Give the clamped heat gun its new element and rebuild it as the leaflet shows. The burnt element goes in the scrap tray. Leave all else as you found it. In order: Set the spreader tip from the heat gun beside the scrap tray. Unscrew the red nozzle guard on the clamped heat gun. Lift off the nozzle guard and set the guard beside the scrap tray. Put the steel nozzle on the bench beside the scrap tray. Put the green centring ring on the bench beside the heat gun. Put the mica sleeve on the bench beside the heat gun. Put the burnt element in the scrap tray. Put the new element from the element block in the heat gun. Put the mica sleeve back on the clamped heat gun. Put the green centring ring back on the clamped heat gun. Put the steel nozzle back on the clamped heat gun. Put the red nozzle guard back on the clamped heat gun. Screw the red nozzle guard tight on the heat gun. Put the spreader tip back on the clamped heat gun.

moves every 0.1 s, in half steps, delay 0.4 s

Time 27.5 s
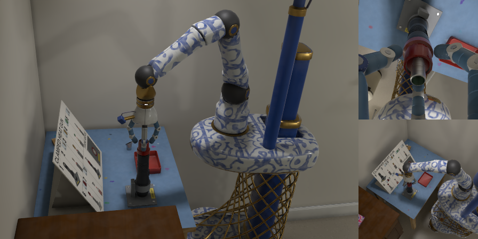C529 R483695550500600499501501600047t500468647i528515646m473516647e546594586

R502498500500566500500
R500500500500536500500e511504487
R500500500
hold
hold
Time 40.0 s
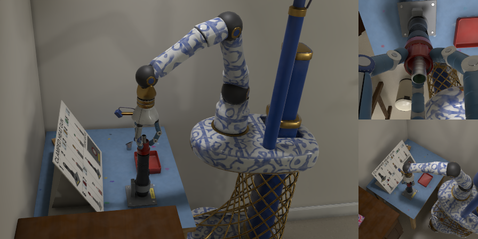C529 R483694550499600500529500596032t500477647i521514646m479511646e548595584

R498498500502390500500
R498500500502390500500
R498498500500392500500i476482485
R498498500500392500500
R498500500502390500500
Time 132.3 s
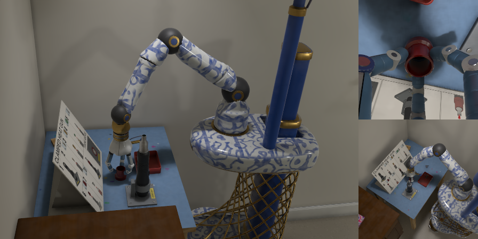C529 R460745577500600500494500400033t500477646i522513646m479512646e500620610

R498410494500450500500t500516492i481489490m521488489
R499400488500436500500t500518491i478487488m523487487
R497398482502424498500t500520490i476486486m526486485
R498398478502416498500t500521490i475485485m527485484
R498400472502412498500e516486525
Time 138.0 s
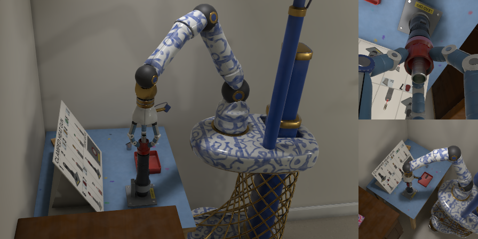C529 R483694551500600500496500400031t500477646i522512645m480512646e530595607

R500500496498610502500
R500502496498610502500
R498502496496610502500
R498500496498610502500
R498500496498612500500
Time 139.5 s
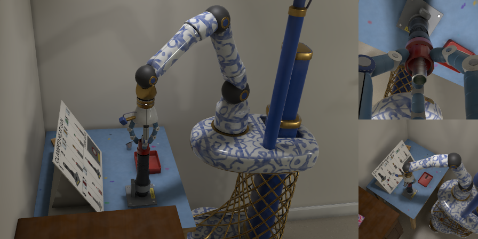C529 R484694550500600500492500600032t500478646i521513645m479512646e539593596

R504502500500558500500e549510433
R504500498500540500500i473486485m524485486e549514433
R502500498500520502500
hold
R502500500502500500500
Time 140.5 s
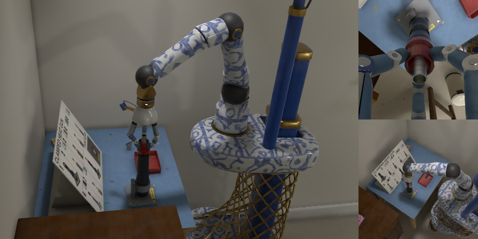C529 R483694550500600500586501552031t500478646i523512646m480512646e549595582

Rt500499500i501501500m499501500
Rt500499500i501501500m498501500
Rt500498500i501501500m498501500
Rt500493500i504504500m495503500
Rt500493500i505504500m495503500
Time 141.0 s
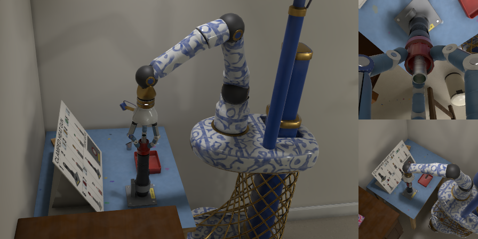C529 R483694550500600500586500552034t500476647i524512646m480512646e550595581

Rt500495500i503503500
Rt500499500i500500501
R500498500500490500500m498500501e502502496
R500500500500468500500i498499500e502502498
R500500500500442500500
R500500502500416500500
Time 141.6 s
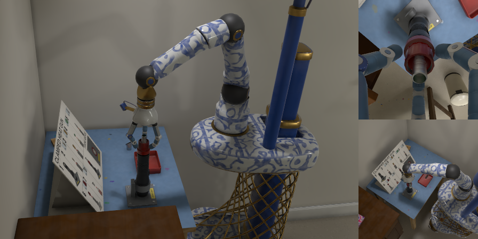C529 R484694550500600500585500552048t500468647i529517646m474516646e550595581

R500500500502400500500
R500500500502390500500
R500498500500390500500
R500498502500390498500
R500500500502392500500
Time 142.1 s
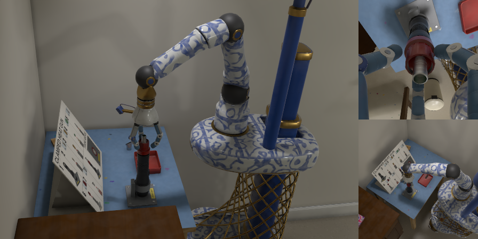C529 R484694550500600500559500581048t500468647i528516647m472516647e549595582

R498500500502390500500
R500498500500392500500
R500498500500390498500
R500500500500390500500
R500502500500390500500
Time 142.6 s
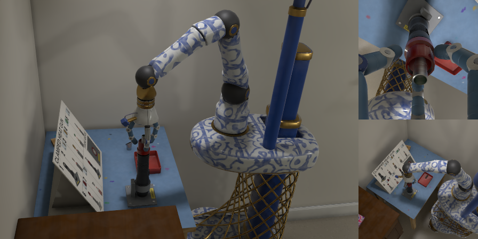C529 R484694550500600500464500593048t500468647i528516647m472516647e546594587

R500500502502390500500
R500500500502390500500
R500500500502392498500
R500500500502390498500
R500498500500390500500
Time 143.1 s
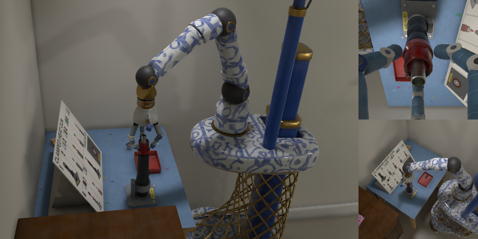C529 R484694550500600500402500520048t500468647i528516647m472516647e543593591

R500498500500392500500
R500500502502392500500
R500500500502392500500
R500500500502390500500
R500500500502392500500
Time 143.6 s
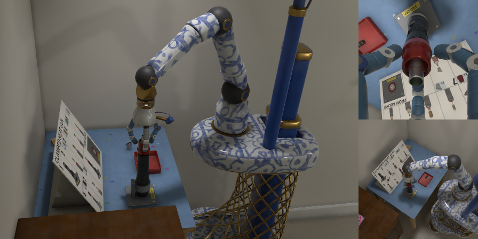C529 R484694550500600500431500428048t500468647i528516647m472516647e541593594

R500500500502390498500
R500500500500390498500
R500500500500392500500
R500500502500390500500
R500500502502390500500
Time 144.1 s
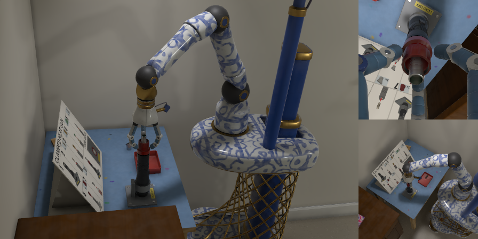C529 R484694550500600500523500403048t500468647i528516647m472516647e538593597

R500500500502392500500
R500500500500390500500
R500500500500392500500e493500508
R500500500500398500500
R500498500502416500500
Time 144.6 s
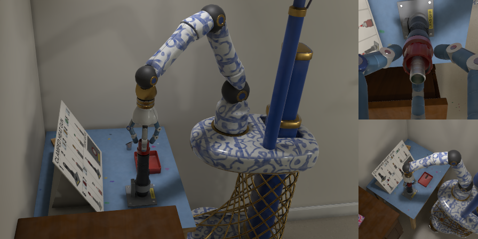C529 R484694550500600500595500467048t500468647i528516647m472516647e535594601

R498498502500442500500
R500500500500470500500
hold
hold
hold
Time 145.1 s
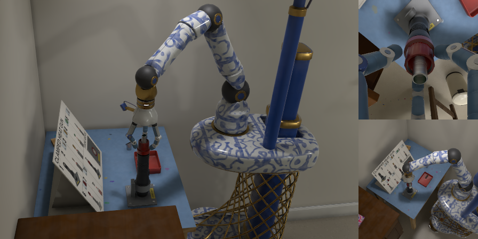C529 R484694550500600500583500556048t500468647i528516647m472516647e533594603

Rt500505500i496498500m505498500
Rm505497500
Rt500505500i496498500m505497500
Rt500505500i496498500m506497500
Rt500505500i499500500m505497500
Rt500505500i501500500m506497500
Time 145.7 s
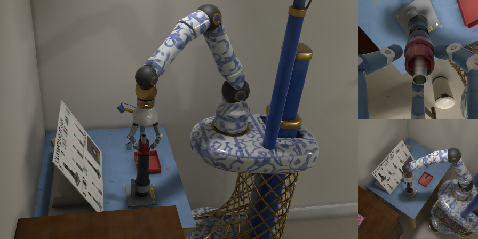C529 R484694550500600500575500566046t500469647i527515646m473515647e532594603

Rt500503499i495497499m505497498
Rt500511495i484491493m515492492
Rt500515492i478487489m520488488
Rt500515493i479488490
R500498500500510500500
R500498500500532500500t500515493i479489490m520489489
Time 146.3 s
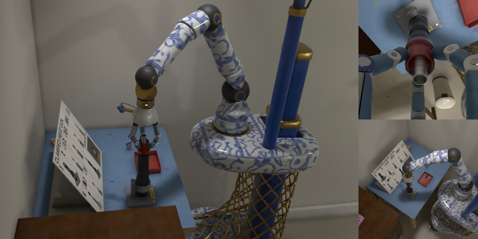C529 R484694550500600500575500566034t500476647i524514647m480512648e532594603

R500498500498558500500i478489489
R500498500498584500500t500516493m521489488
R500498500500602500500t500518492i475487487m523487486
R502498500500610500500t500520490i473486485m526486484
R502498500498610502500i472486485
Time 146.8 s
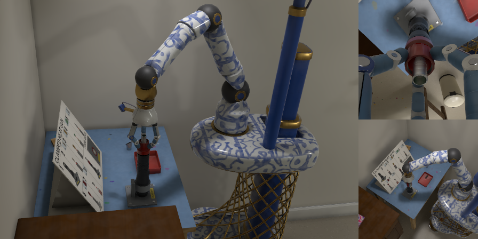C529 R484695550500600500584500554032t500477646i523512646m480511647e532594603

R502498500498608502500
R502498500498608500500
R504498500498608498500
R504498498498610500500
R504498498500610500500
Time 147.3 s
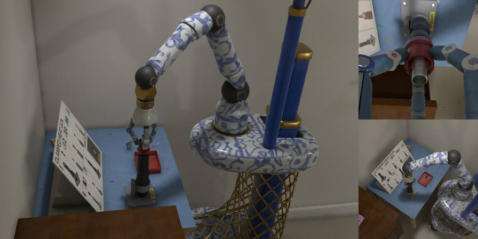C529 R483695550499600500593500463031t500477646i523512646m481511646e535594600

R504496498500610500500
R504498496498610500500
R504498496498608500500
R504496496498608500500
R504496496498610500500t500522490i474488486
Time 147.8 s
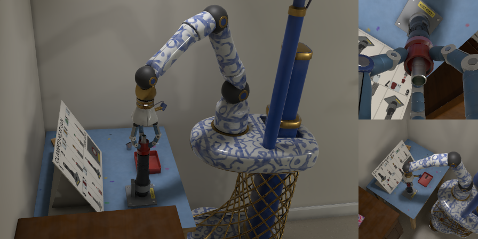C529 R483695550500600500519500402031t500476646i522512646m480510646e537593597

R502498496498610502500
R502498496498610500500
R502496494498610500500e515500483
R502496494498608500500
R500496494500608502500t500521490i476486486m529488484
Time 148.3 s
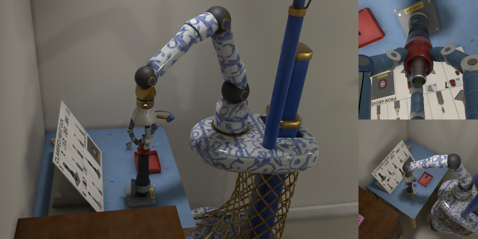C529 R483695551500600500428500431031t500476646i521512646m479510647e540593595

R500496496500608502500
R500496496498608502500
R500496496498610502500t500520490i476484485m530487482
R498496496498610500500
R498496496498608500500
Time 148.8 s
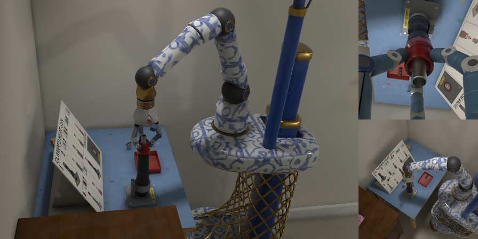C529 R484695550500600501403500523031t500477646i521513646m478511647e543594591

R498496498498610502500
R500496498500610502500
R500496498500610500500
R500496498498608500500i473486485m527485484
R500496500498610502500
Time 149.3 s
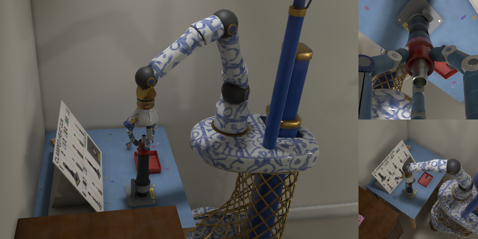C529 R484695550500600500467500595031t500478646i522513646m480512647e545594587

R500496500500602502500e516506479
R500496500500584500500
R502496500500558500500e513506481
R502496500500530500500
R502496500i471487484m526485484
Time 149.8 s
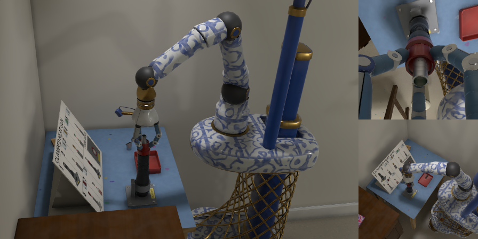C529 R484695550500600500562500579031t500478646i523512646m481512646e548595584

hold
hold
Rt500512495i482492492m516490492
Rt500502499i497498499m503498499
Rt500499500i501500500m500501500
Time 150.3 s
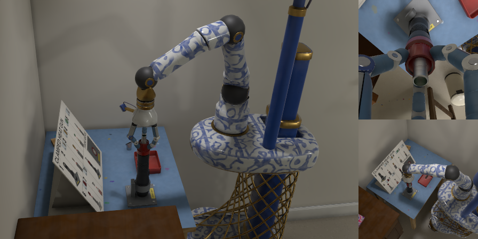C529 R483695550500600500586500552031t500478646i523512646m481512646e550596580

Rt500499500i501501500m499501500
Rt500499500i501501500m499501500
Rt500498500i501501500m498501500
Rt500494500i504503500m493504500
Rt500493500i504503500m494503500
Rt500495500i502503500m495502500
Ri499501500
R500500500500490500500
R500500500500468500500
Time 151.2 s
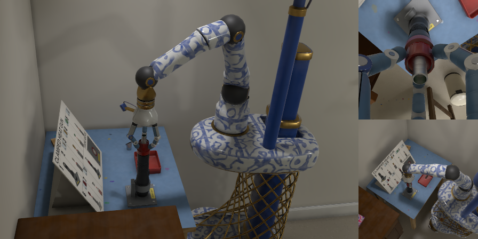C529 R484695550500600500585500552040t500473647i527514647m478514647e550596580

R500500502500442500500
R500500502500416500500
R500498500500398500500
R500498500500392500500
R500500502502392500500
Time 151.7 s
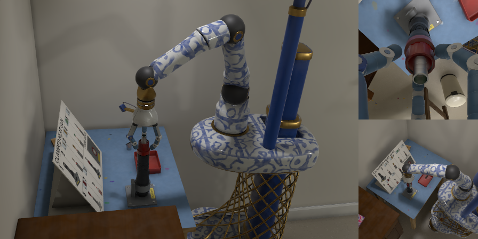C529 R484695550500600500580500560048t500468647i528516647m473516647e550596580

R500500502502390500500
R500500500500392500500
R500498500500392500500
R500498500502392500500
R500500500502390498500
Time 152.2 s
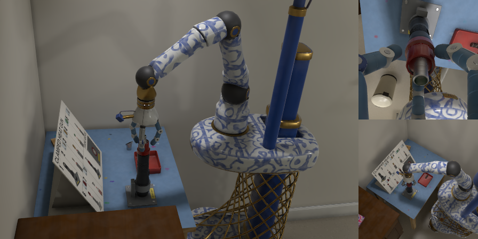C529 R484695550500600500503500600048t500468647i528516647m473516647e547594585

R500500500502390498500
R500500500500392500500
R500500500500392500500
R500500500502390500500
R498500500502392500500
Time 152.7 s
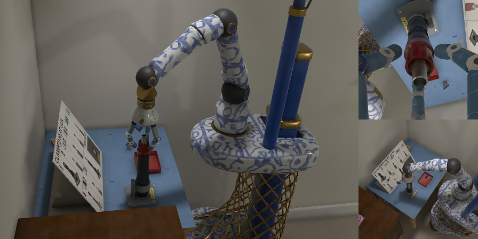C529 R484695550500600500417500556048t500468647i528516647m473516647e544594589

R500498502502392498500
R500498502500392498500
R500500500500390500500
R500500500502392500500e496500506
R500500500502392500500
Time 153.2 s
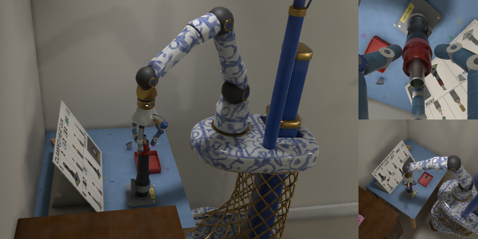C529 R484695550499600500408499460048t500468647i528516647m473516647e541593593

R500500500502392500500
R498500502502392500500
R500500500502390500500
R500500500500392498500
R500500500500390498500
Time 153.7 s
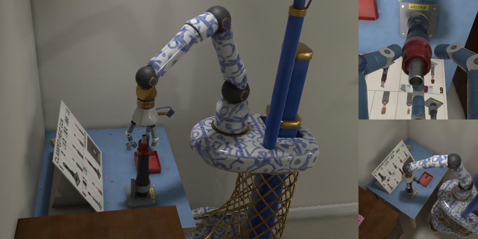C529 R484695550500600500484500401048t500468647i528516647m473516647e539593595

R500500500502390500500
R500500500502390500500
R500500500500390500500
R500500502500390500500
R500498502500390500500
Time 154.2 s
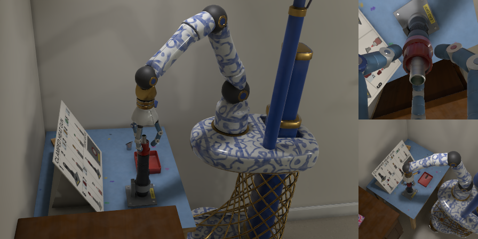C529 R484695550500600500574500433048t500468647i528516647m473516647e536594599

R500498500502398500500
R500500500500416500500e496502504
R500500500500442500500
R500500500500472500500
hold
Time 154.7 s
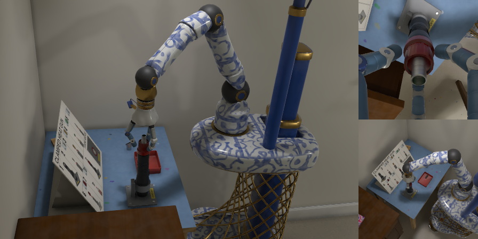C529 R484695550500600500596500527048t500468647i528516647m473516647e533594602

R500500500
hold
Rt500505500i495497500m505497500
hold
Rt500505500i495497500m505497500
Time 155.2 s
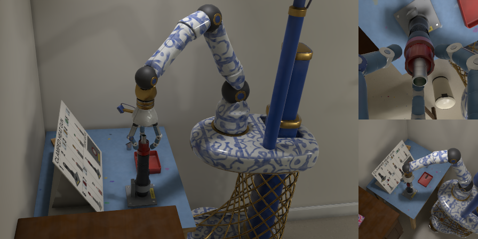C529 R483695550500600500575500566048t500468647i528516647m473516647e532594603

Rt500505500i495497500m505497500
Rt500505500i499499499m505497499
Rt500505500m501499499
Rt500503499i494497498m505497498
Rt500510495i483490493m515491493
Rt500515493i477487489m521488489
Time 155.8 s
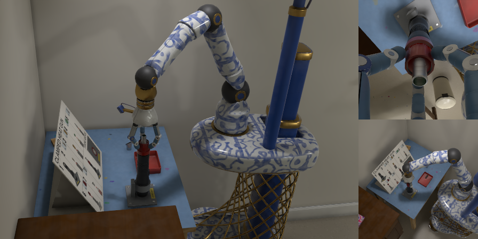C529 R484695550500600500575500566037t500474647i524514647m478513647e533594603

Rt500515493m521488489
R500498500500508500500i478488489m521488489
R500498500500530500500t500515493
R500498500500558500500t500516493i477487488m521488488
R500498500498586500500i476487488m522488488
R500498500498602502500t500518492i474485486m524486486
R502498500500610500500t500520490i471484484m526485484
